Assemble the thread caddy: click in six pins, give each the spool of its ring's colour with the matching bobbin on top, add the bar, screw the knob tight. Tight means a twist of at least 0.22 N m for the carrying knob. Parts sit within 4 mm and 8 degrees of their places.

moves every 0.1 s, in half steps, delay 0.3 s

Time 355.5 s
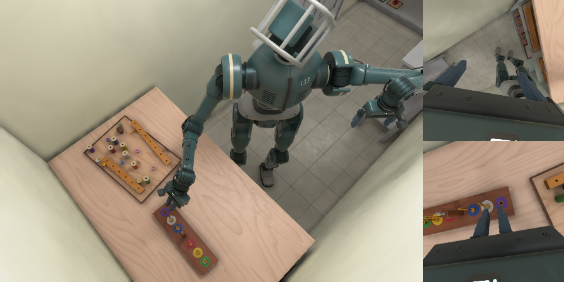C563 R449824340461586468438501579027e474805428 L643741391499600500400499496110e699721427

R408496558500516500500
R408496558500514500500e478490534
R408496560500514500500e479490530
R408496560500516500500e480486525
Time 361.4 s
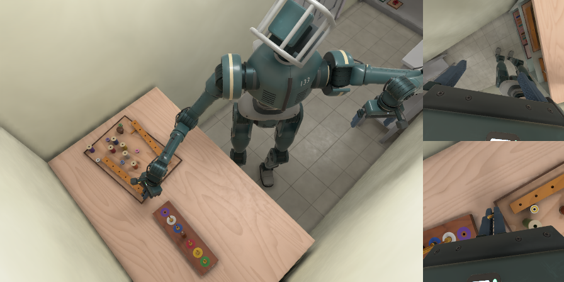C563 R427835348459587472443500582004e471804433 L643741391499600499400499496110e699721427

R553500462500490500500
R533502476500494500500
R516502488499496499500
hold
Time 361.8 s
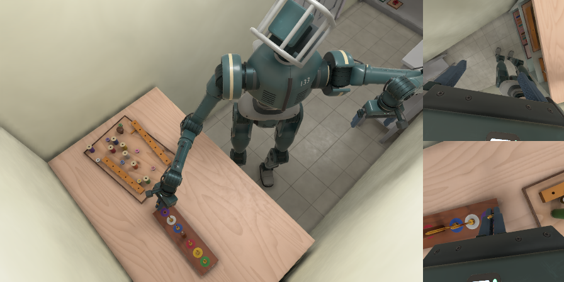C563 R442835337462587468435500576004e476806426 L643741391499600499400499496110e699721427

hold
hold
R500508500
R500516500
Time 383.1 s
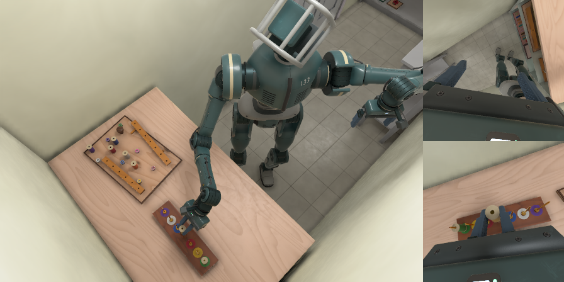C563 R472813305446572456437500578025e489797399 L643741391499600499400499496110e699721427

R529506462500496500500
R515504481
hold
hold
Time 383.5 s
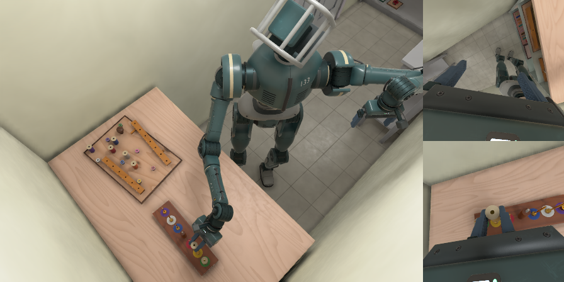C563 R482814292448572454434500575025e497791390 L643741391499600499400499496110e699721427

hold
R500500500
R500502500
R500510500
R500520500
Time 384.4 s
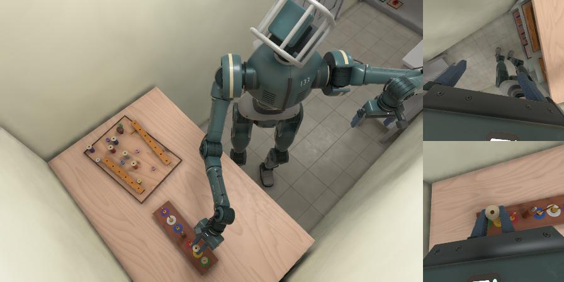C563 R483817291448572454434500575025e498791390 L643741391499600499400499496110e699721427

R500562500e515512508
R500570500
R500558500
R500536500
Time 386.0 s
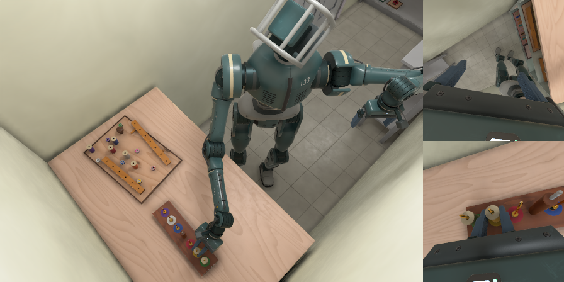C563 R482835291448572454433500575025e501794392 L643741391499600499400499496110e699721427

hold
hold
R504492504
R512478511
R522460520
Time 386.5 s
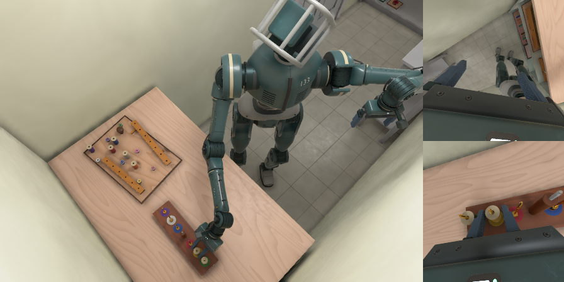C563 R482835291448572454433500575036e501794392 L643741391499600499400499496110e699721427

R529440531
R511438548500504500500
R474454568500510500500
R441476578500516500510
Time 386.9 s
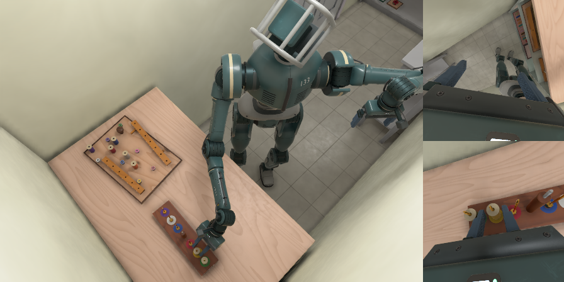C563 R486829294448572454433500575036e500797395 L643741391499600499400499496110e699721427

R422490581500518500500
R418498580500518500500
R419500578500518500500e461518556
R419498578501518501500e463516556
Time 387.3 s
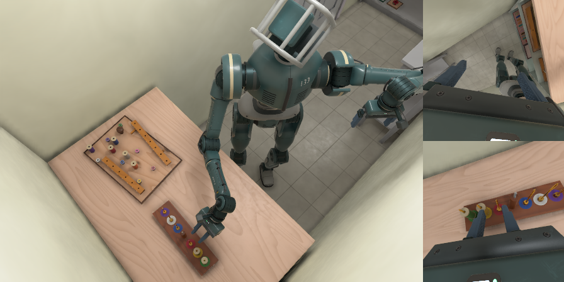C563 R479821309445572457439501579043e492802405 L643741391499600499400499496110e699721427

R419498578501518501500
R419498578500518500500
R419498578500518500500
R419500578501518501500
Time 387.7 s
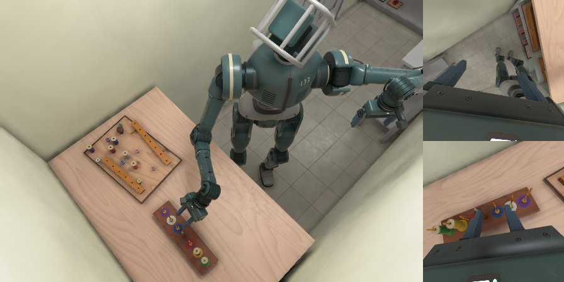C563 R462820325440572465450501587046e483806417 L643741391499600499400499496110e699721427

R419502578503518500500
R421504577501518499500e475500558
R419508578500518500500e479500559
R422510578500518500500e482498559
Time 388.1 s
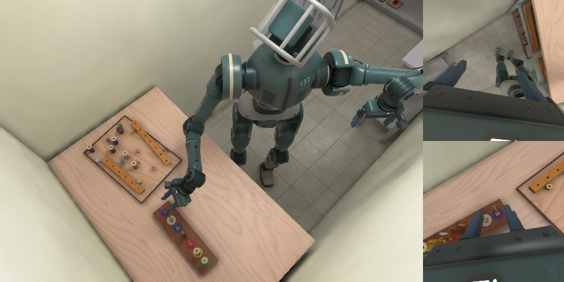C563 R445821342436572473462500592046e475806429 L643741391499600499400499496110e699721427

R422510578500518500500e482494556
R422510578500516500500e483494555
R421510580501516501500e486494552
R422510578501518501500
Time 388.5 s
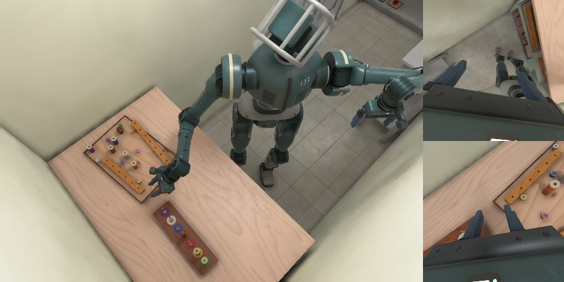C563 R428822359434573482474501597046e471805442 L643741391499600499400499496110e699721427

R422512578500518500500
R422512578500518500500
R422510578501518501500
R422510578501518501500
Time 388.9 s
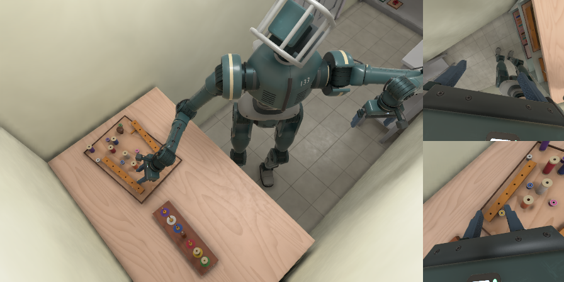C563 R411825375432573490486500599046e468803452 L643741391499600499400499496110e699721427

R422510578500516500500
R422510578500516500500
R422510578500518500500e492490515
R425510575501516501500e492490509
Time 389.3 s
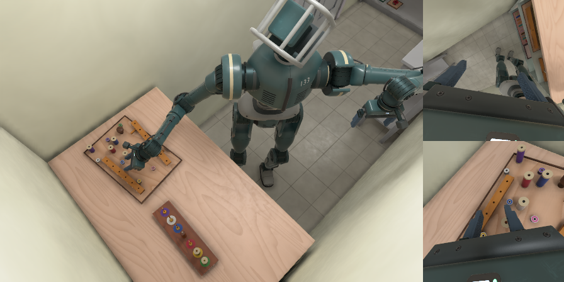C563 R394827392431573499499500600046e466801459 L643741391499600499400499496110e699721427

R433510569501514501500
R445508555500512500500
R461504540499510501500
R479502524
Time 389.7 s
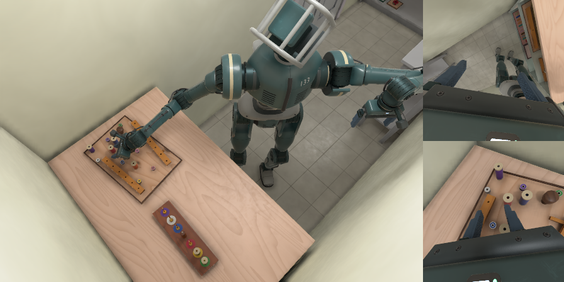C563 R378830409432573508511500599046e463798462 L643741391499600499400499496110e699721427

hold
hold
hold
hold
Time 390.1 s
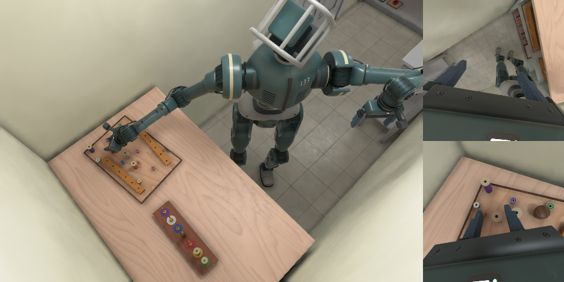C563 R371831416432572511516500599046e462797462 L643741391499600499400499496110e699721427

hold
R501502499
hold
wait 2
R500516500
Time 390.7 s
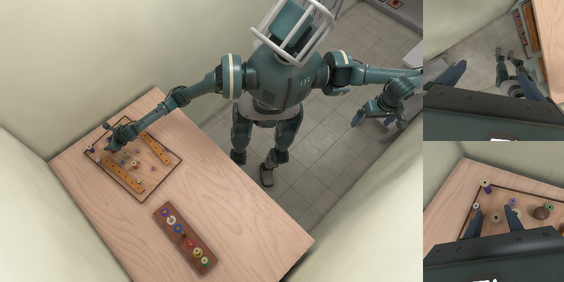C563 R371831416432572511516500599046e462797462 L643741391499600499400499496110e699721427

R500532500
R500548500
R500554500500502500494
R500544500
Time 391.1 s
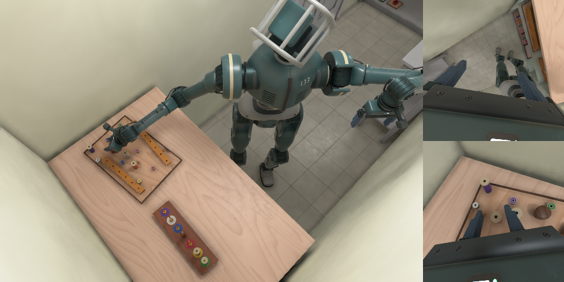C563 R371834416432572511516500599046e463797462 L643741391499600499400499496110e699721427

R500528500500500500500
R500512500
R500504500
hold
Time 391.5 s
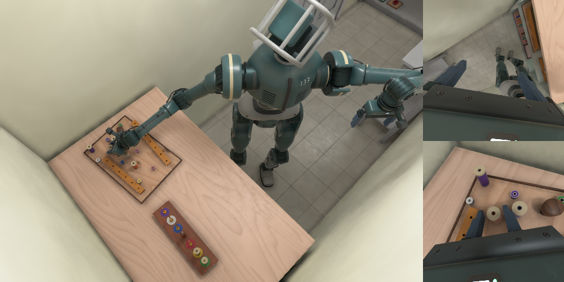C563 R371843416432572512517500599040e464799460 L643741391499600499400499496110e699721427

R500500500500500500483
hold
hold
hold
hold
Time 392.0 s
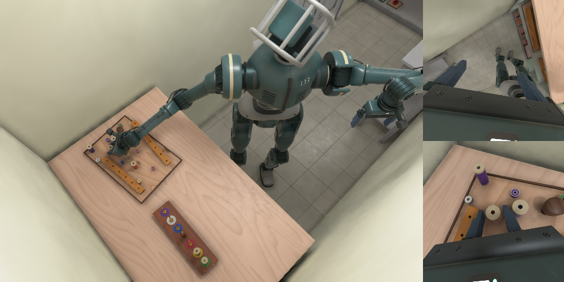C563 R371844416432572512517500599030e464799460 L643741391499600499400499496110e699721427

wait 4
R499498501
hold
hold
hold
R501484499
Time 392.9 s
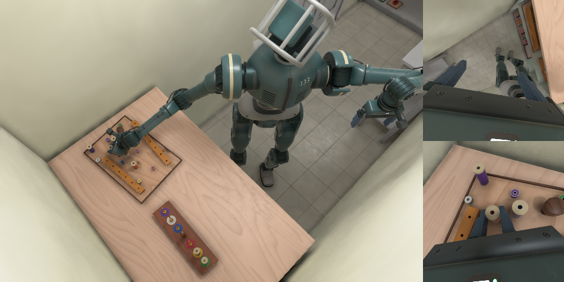C563 R371843416432572512517500599025e464799460 L643741391499600499400499496110e699721427

R505466494500498500500
R521448476500496500500e500500503
R539442457500492500500e504504498
R556446437500488500500
R567456425500486500500
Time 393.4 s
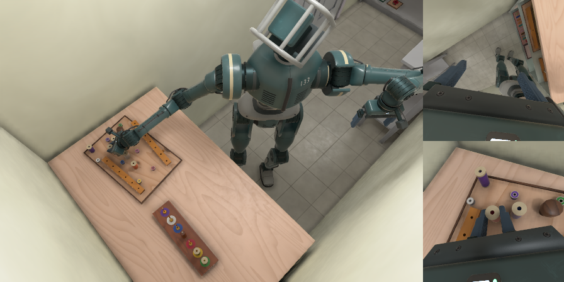C563 R372839415432572511516500599025e463798461 L643741391499600499400499496110e699721427

R570468418500486500500
R572476417501486499500
R574480414501486499500
R574482414500484500500e508512461
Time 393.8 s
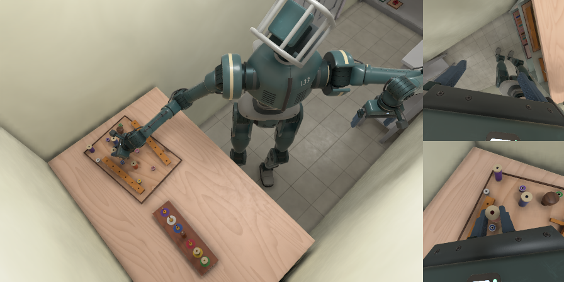C563 R384828401431572505507500600025e464800459 L643741391499600499400499496110e699721427

R574484414499484499500
R576486415499484499500
R575484416500486500500
R575484416500486500500
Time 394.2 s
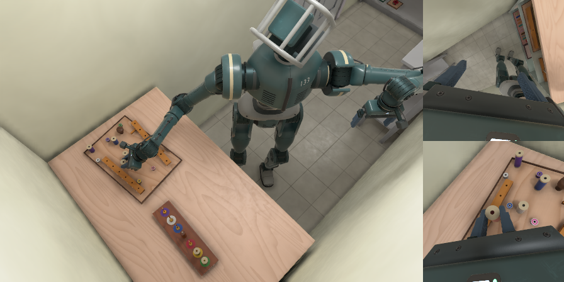C563 R400823383431572497496500600025e465802451 L643741391499600499400499496110e699721427

R574482414500484500500e514506440
R574484414499484499500
R577484414499484499500
R576484415500484500500
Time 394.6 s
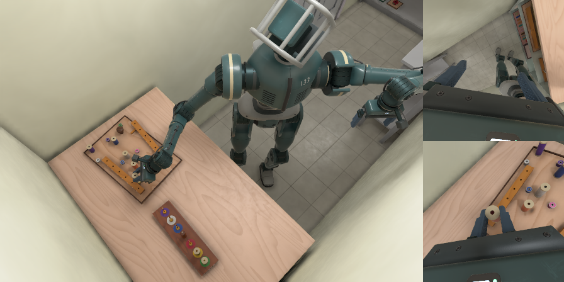C563 R416820365431572490486500599025e467803440 L643741391499600499400499496110e699721427

R576486415500484500500
R575488416500484500500
R576490415499484499500e540496431
R576490415499486499500
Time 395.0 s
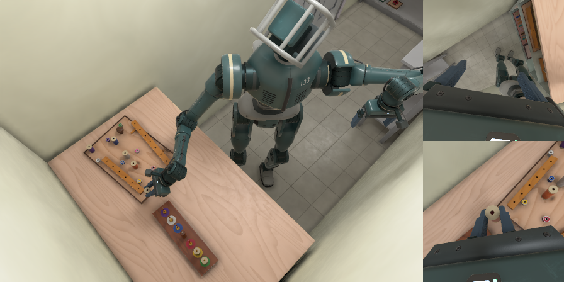C563 R432816347433572482474500597025e471802426 L643741391499600499400499496110e699721427

R579492415500484500500
R576492415500484500500
R576492415499484499500
R576494415499484499500
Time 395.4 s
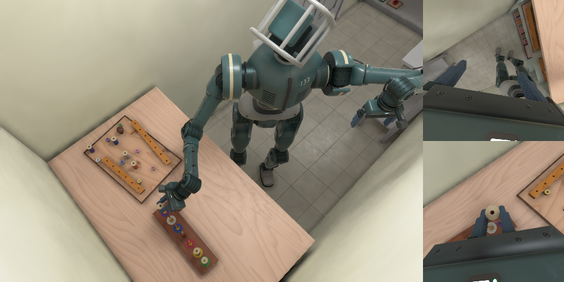C563 R449814329435572475464500593025e479800411 L643741391499600499400499496110e699721427

R573498421500486500500
R567502428500486500500
R548510446500490500500
R529514467499494499500
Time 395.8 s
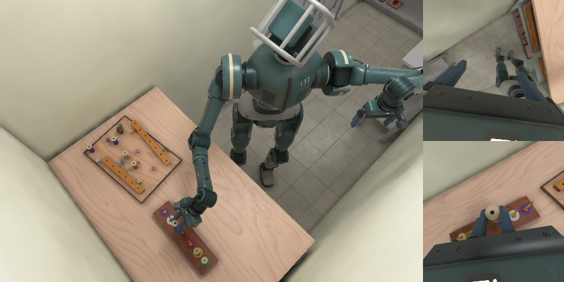C563 R465812311439572467453500588025e489795398 L643741391499600499400499496110e699721427

R513510485
hold
R500500500500498500500
hold
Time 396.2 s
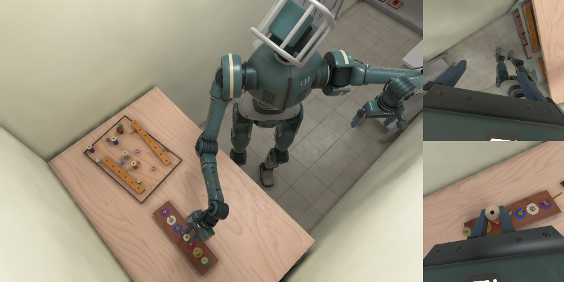C563 R474814301441572464448500585025e494793393 L643741391499600499400499496110e699721427

hold
R500510503
R500520503
R501524501
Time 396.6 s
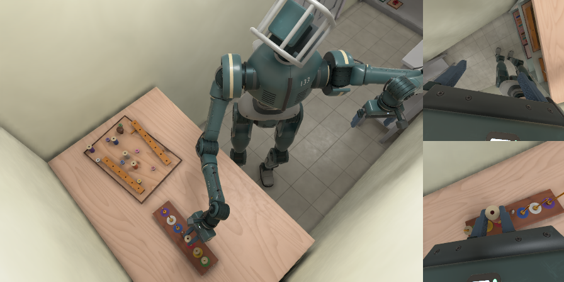C563 R474814300441572463447500585025e494793393 L643741391499600499400499496110e699721427

R500524500
R500532500
R500544500
R500562500
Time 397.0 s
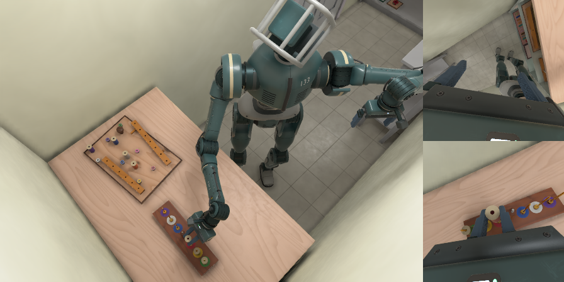C563 R474818301441572463447500585025e494794394 L643741391499600499400499496110e699721427

R500570500
R501558501
R503536500
R500516500
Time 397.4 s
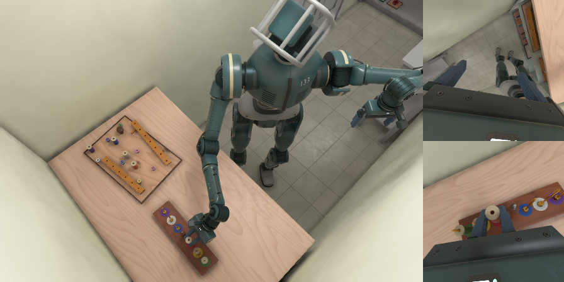C563 R474829301441572463447500585025e495796395 L643741391499600499400499496110e699721427

R500506500
hold
hold
hold
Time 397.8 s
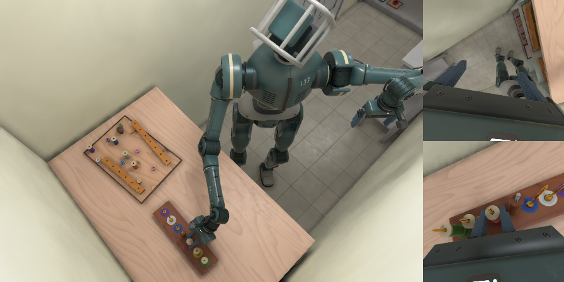C563 R474836301441572463447500585025e496797396 L643741391499600499400499496110e699721427

hold
R500498500500500500511
hold
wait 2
R500492500
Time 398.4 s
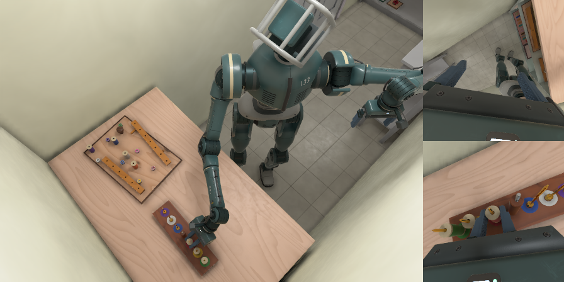C563 R475835301441572463447500585036e496797396 L643741391499600499400499496110e699721427

R500474500
R499448499e500496497
R499422499
R492412512500502500500
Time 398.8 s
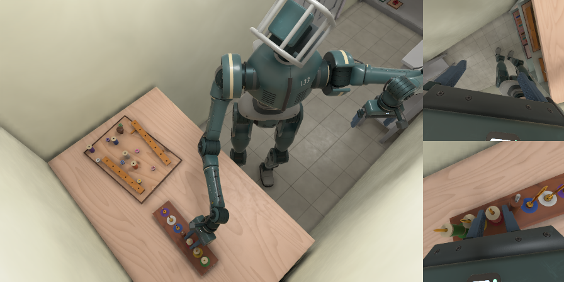C563 R475833301441572463447501585036e496796396 L643741391499600499400499496110e699721427

R476420530500504500500
R458448553501504501500
R442482571500506500500
R432506582500508500510
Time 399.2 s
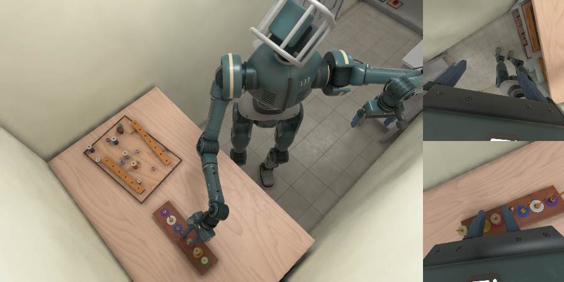C563 R472816303441572464448501586036e493795396 L643741391499600499400499496110e699721427

R428512586500508500500
R431512586501508501500
R431514586501508501500e459520576
R431514586500508500500e462516579
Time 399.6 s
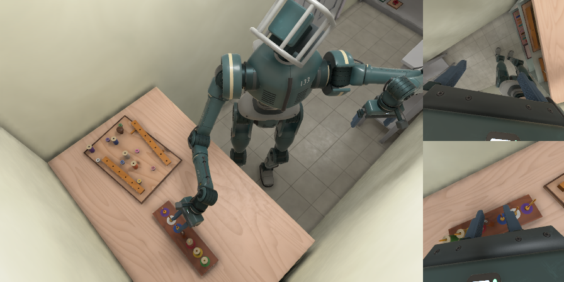C563 R459815320439572466452501588046e482800409 L643741391499600500400499496110e699721427

R431512586500508500500e463510580
R431510586500508500500e465502581
R431512586500508500500e468498581
R431512586501508501500e473496581
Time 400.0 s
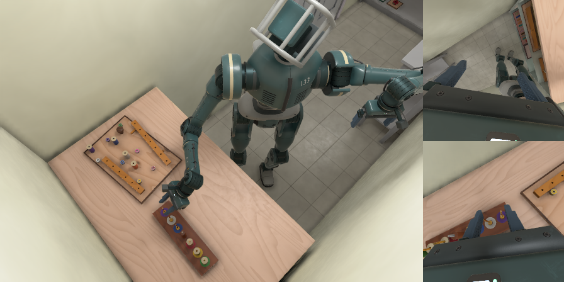C563 R444818338438572470457501590046e473804426 L643741391499600500400499496110e699721427

R430514588503508500500e479494580
R431512586500508500500e486492579
R431512586500508500500e490492577
R431512586500508500500e496490574
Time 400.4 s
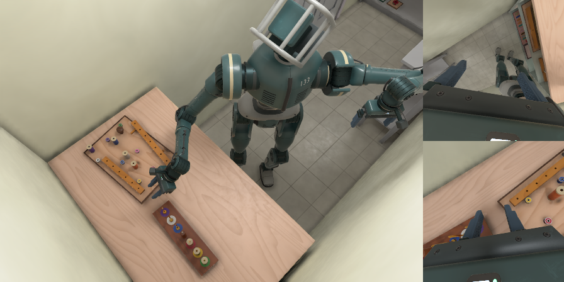C563 R429821357436572474462500593046e467803443 L643741391499600499400499496110e699721427

R431512586501508501500e500490569
R431512586501508501500e504488565
R431512586500508500500e506488562
R431512586500508500500e507488558
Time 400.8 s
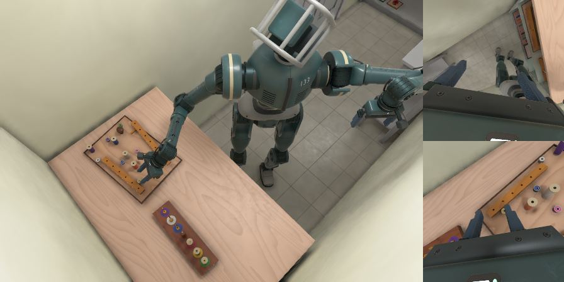C563 R414823375435572477468501595046e466801459 L643741391499600499400499496110e699721427

R431512586500508500500e507488552
R431512586500508500500e507486546
R431512589501508501500e508484542
R433512587501506501500e505484537
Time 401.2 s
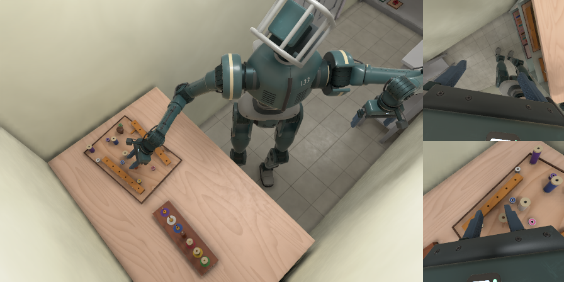C563 R400826394434572481473501596046e467798472 L643741391499600499400499496110e699721427

R431512586500506500500
R434512583500508500500
R438510579500508500500
R448508567500506500500
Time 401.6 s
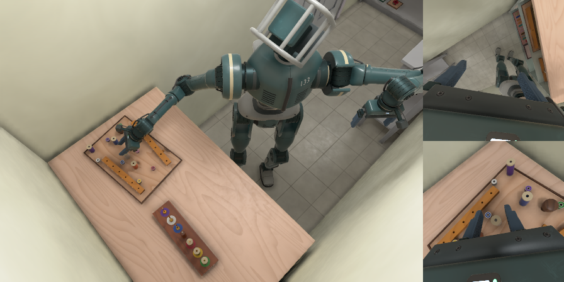C563 R385829413433572484478501597046e468794480 L643741391499600499400499496110e699721427

R463506547
R479504527501502501500
hold
hold
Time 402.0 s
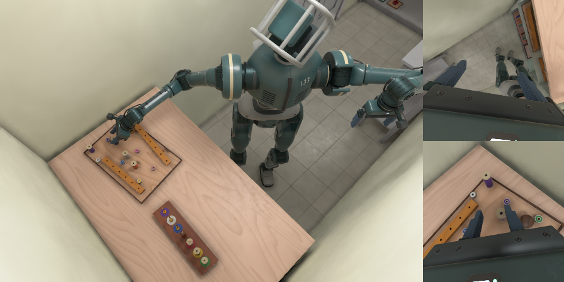C563 R374830427432573487482501598046e467791484 L643741391499600499400499496110e699721427

hold
hold
R500516500
R500532500e508516488
R500548500
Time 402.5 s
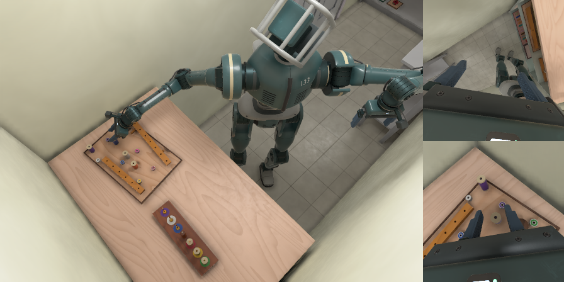C563 R373831428432572488482500598046e467790484 L643741391499600499400499496110e699721427

R501554499499500499494
R500544500
R500528500
hold
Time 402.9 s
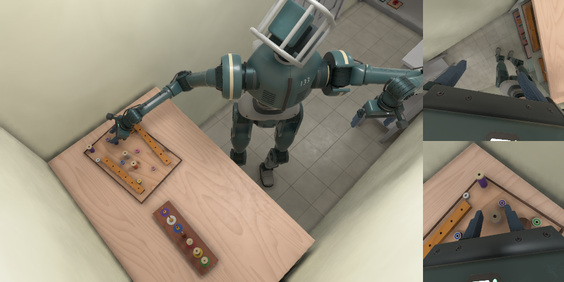C563 R373838428432572488482500598046e468794482 L643741391499600499400499496110e699721427

R500504500
hold
R500500500500500500482
hold
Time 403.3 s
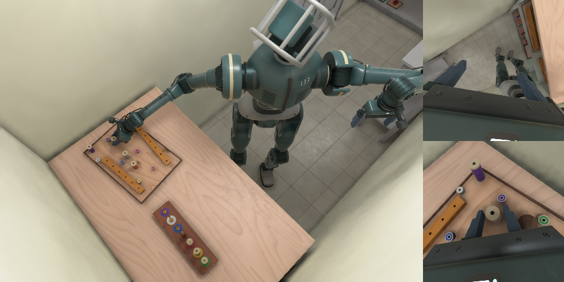C563 R373843428432573487482501598040e469794481 L643741391499600499400499496110e699721427

hold
hold
hold
hold
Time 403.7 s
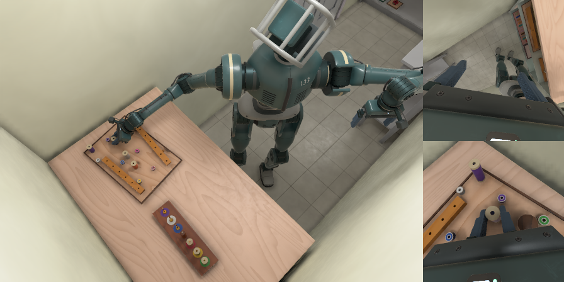C563 R373843428432573487482501598026e469794481 L643741391499600499400499496110e699721427

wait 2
R501484499
R505466494
R519450476500496500500
R534446456500492500500e502498504
R549450434501488501500e503504497
R559458422500484500500e500504492
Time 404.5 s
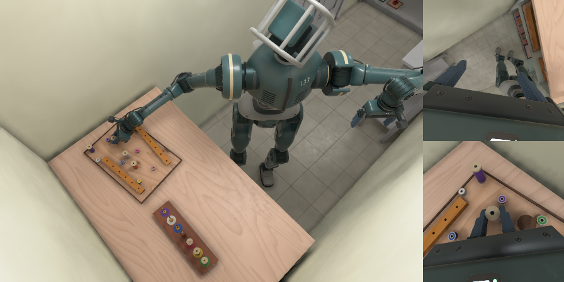C563 R374839427433573487482501598026e468793482 L643741391499600499400499496110e699721427

R565468416500484500500e496504486
R567474413500484500500e493508481
R569480411500484500500e491510474
R569484411499482499500e490508469
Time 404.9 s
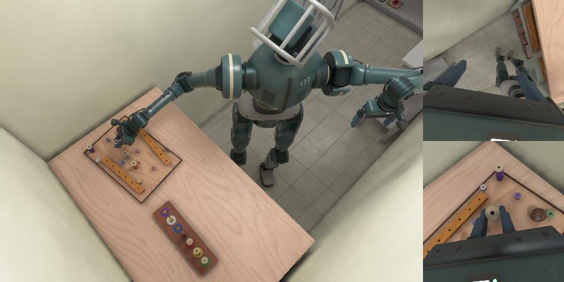C563 R385829413434572481473500596026e468794481 L643741391499600499400499496110e699721427

R567484410499482499500e488506465
R569486411500484500500e485508460
R569486411500484500500e485508454
R570484410500482500500e483506450
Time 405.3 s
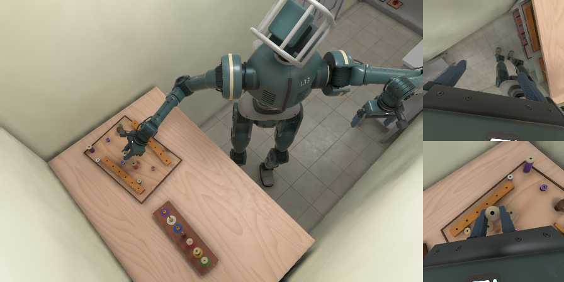C563 R399824394436572473461501592026e466796474 L643741391499600499400499496110e699721427

R569484411500482500500e484504446
R569486414499484499500e485504441
R567484413499484499500e488502438
R569484411500482500500e492502431
